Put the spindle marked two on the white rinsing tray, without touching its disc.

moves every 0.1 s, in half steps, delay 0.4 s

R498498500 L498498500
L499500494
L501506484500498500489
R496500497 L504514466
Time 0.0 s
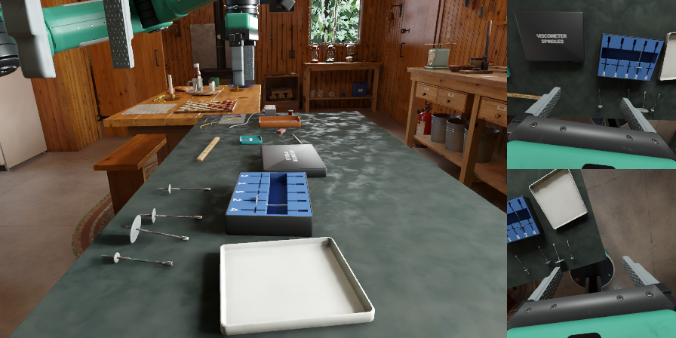C520 R469503331501600500483500401110e421460250 L501516439501600499483500401110e437474505

L510524449500498500472
L515534432500496500500
R498498498 L519542420500496500463
L521548412502496500500e553504435
L521550412500496500475e552506430
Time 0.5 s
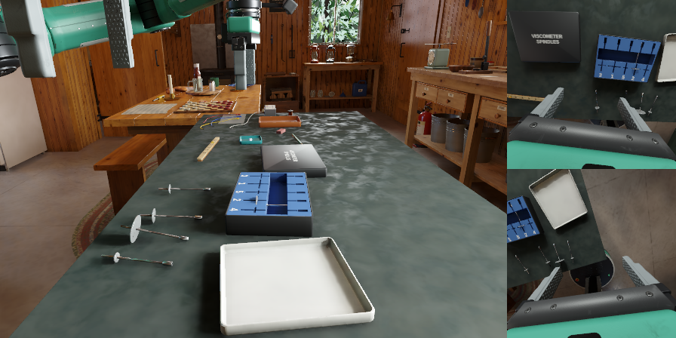C520 R469503331500600500483500401110e421460250 L503520433500600499484499401078e441474501

L519552412500496498500e550514428
L518556416500494498500e546520429
L517564422e541528433
L518570428498496500500e537530434
L513570441
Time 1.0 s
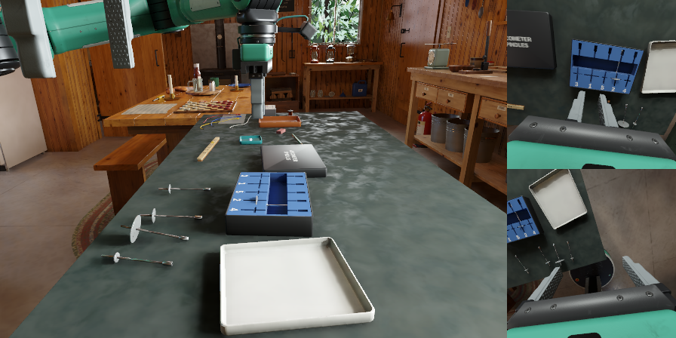C520 R469503330500600500483500401110e421460250 L509533410500600500488500401025e454476484

L507566461
L504554480
L500536492
L498518498
hold
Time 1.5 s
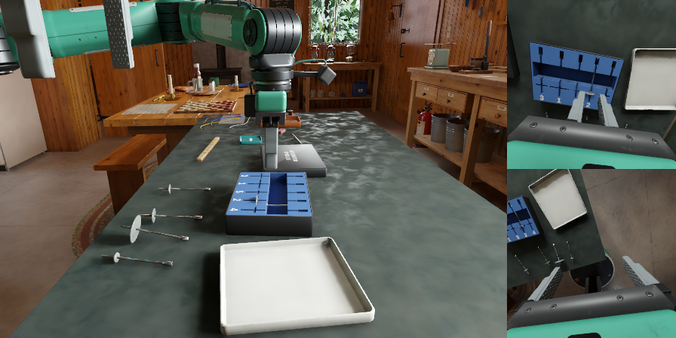C520 R469503330500600500483500401110e421460250 L514552393500600500491500400025e463484469

hold
hold
hold
hold
L498496502
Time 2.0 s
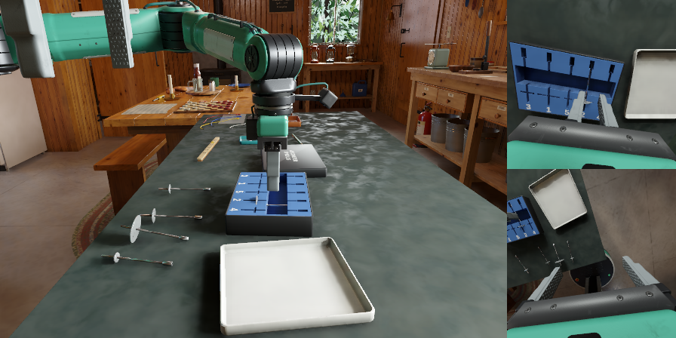C520 R469503330500600500483500401110e421460250 L514557392500600500491500400025e463487468

L496494501
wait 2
L500500502
L502504502
L503510505
L507520507
L508528510
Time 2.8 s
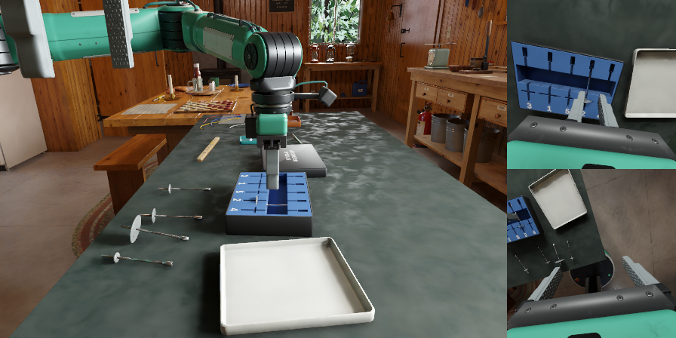C520 R469503330500600500483500401110e421460250 L514557392500600500491500400025e463487468

L505532507
L499534504
L498526502e504508491
L498520500e504506491
L498514500
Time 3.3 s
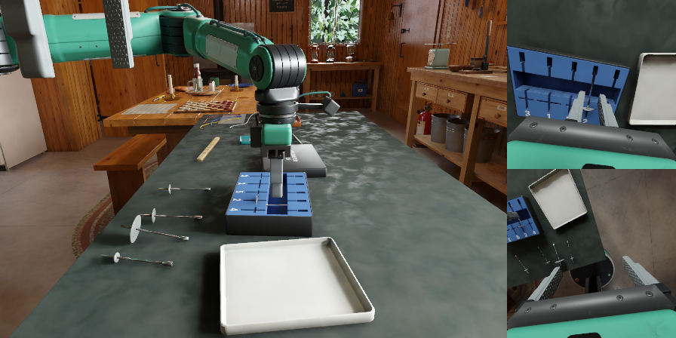C520 R469503330500600500483500401110e421460250 L516563394500600500491500400025e464490468

L498510500
L498506500502500500500
hold
L498498500
L498498500500500500475
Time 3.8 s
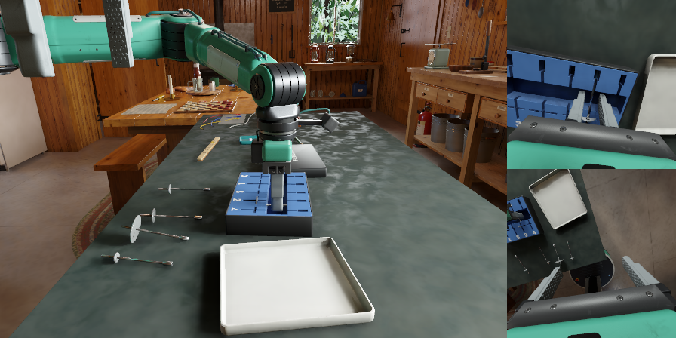C520 R469503330500600500483500401110e421460250 L516569394500600500491500400025e464492468

hold
hold
hold
hold
hold
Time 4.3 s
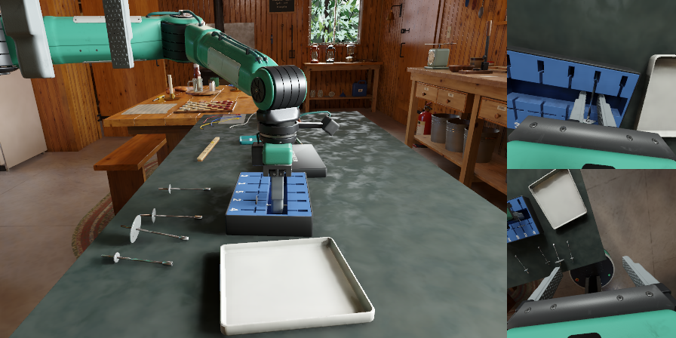C520 R469503330500600500483500401110e421460250 L516569394500600501491500400002e464492467

L498488500
L498478502
L498468502
L498464498
L498450489
L498440477
L499440451500500502500e512474458
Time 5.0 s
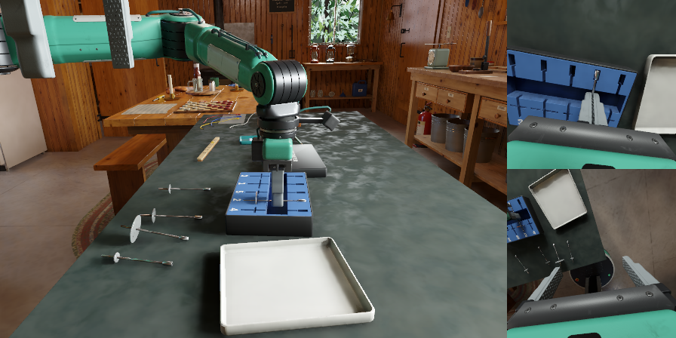C520 R469503330500600500483500401110e421460250 L516565394500600500491500400002e464491468

L500448423501500504500e520478426
L500464404502500509500e522490406
L499482396502500511500e520504394
L499498396500500510500e517512387
L497514398500500510500
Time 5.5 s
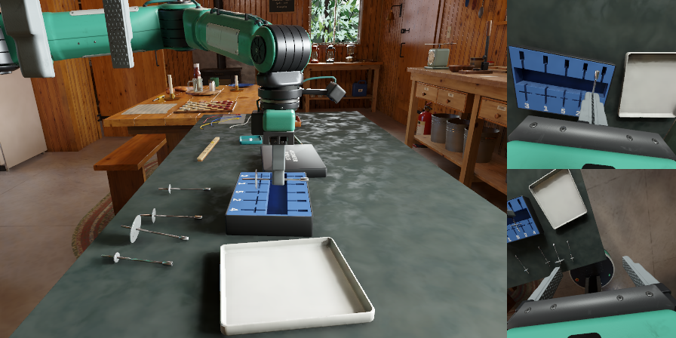C520 R469503331500600500483500401110e421460250 L516552384498600501491500400002e466484460

L498534406500500510500
L497552418500500508500
L499560443499500504500
L498560467
L498546487
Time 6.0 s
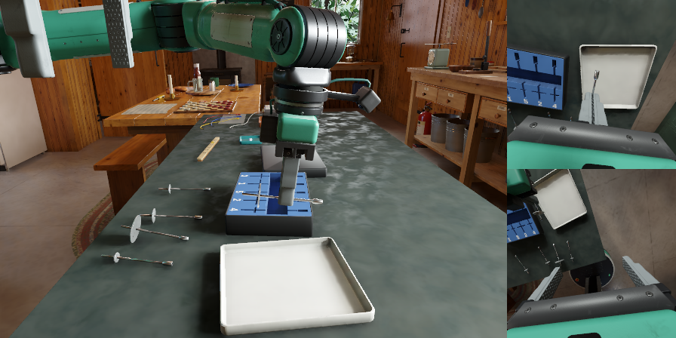C520 R469503330500600500483500401110e421460250 L516553356487599502491501400002e470488431

L497530495e497514481
L498512502500500500500e498506487
L500502502
hold
L498498502
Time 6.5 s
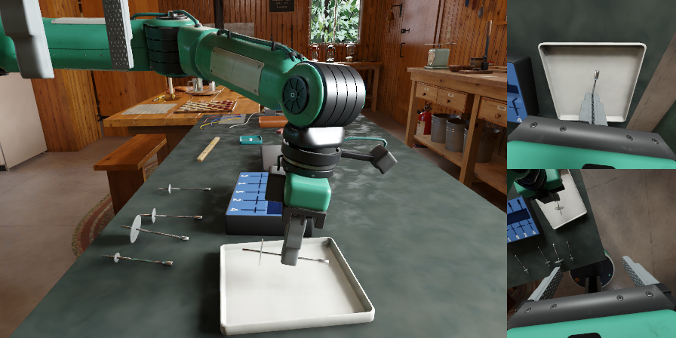C520 R469503330500600500483500401110e421460250 L516567347485599502491500400002e469497419

hold
hold
L497498504
hold
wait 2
L498504502
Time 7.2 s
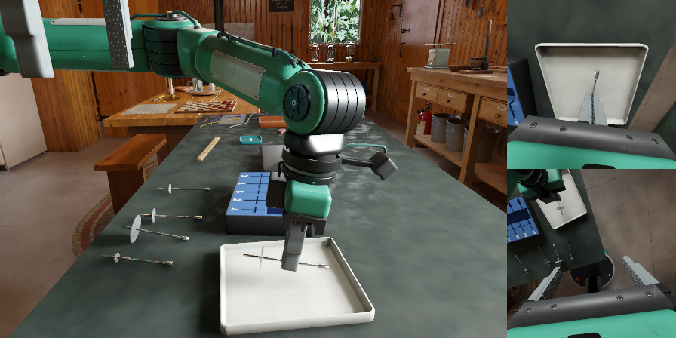C520 R469503330500600500483500401110e421460250 L517568347485599502491501400002e469497419

L498512502
L498516502
L498516502
L498512502
L498508502
hold
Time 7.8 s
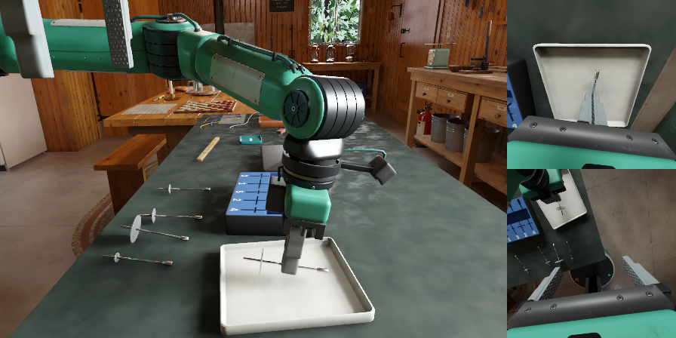C520 R469503330500600500483500401110e421460250 L517570347485599502491501400002e469499419

L498500502
hold
hold
L498498502500500500524
hold
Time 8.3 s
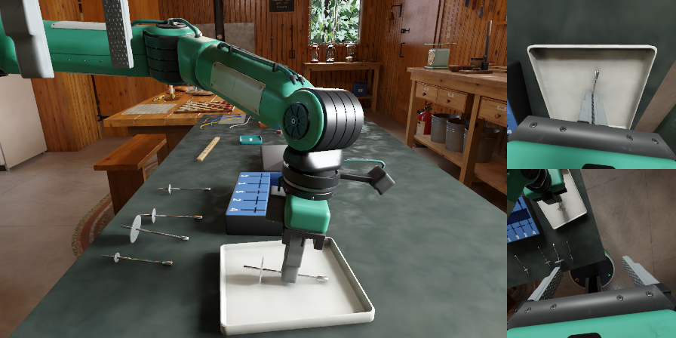C520 R469503330500600500483500401110e421460250 L517573347485599502491501400002e469500418

hold
hold
L498492502
L498482502
L498464502500500500526
L498446502
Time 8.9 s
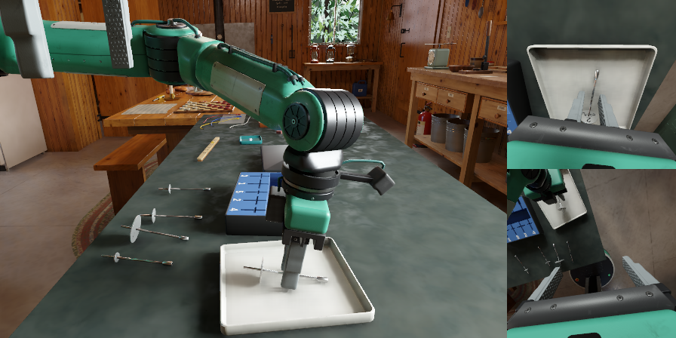C520 R469503330500600500483500401110e421460250 L516573347485599502491501400026e469500418

L500424502500500500540e502460502
L499408504500500500540e500452500
L497406504500500500537e498452502
L496418501
L498438500
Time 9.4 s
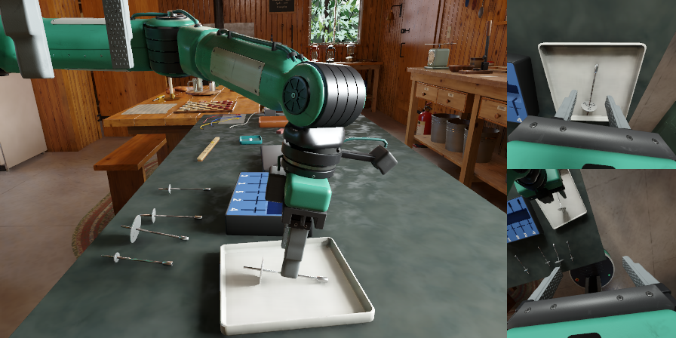C520 R469503330500600500483500401110e421460250 L517561347485599502491500400073e469494420

L500458500
L498478502
L498490502
L498496502
hold
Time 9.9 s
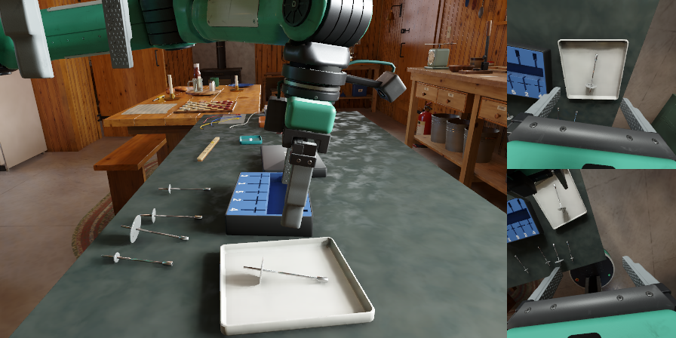C520 R469503330500600500483500401110e421460250 L517542347485599502491500400110e469484420

hold
hold
hold
hold
hold
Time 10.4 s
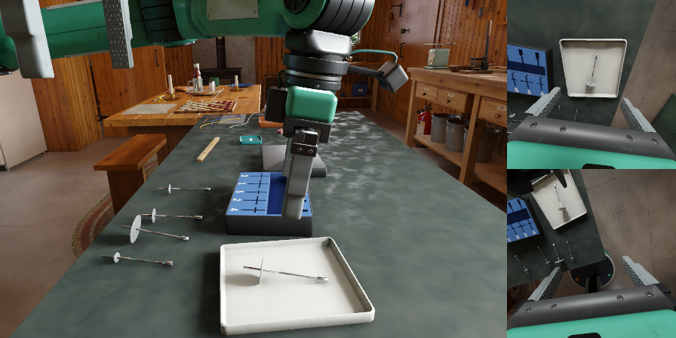C520 R469503330500600500483500401110e421460250 L517541347485599502491501400110e469484420

hold
hold
hold
hold
hold
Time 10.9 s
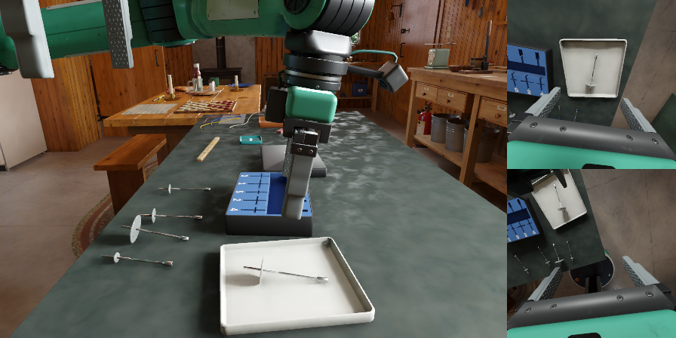C520 R469503330500600500483500401110e421460250 L517541347485599502491501400110e469484420

done
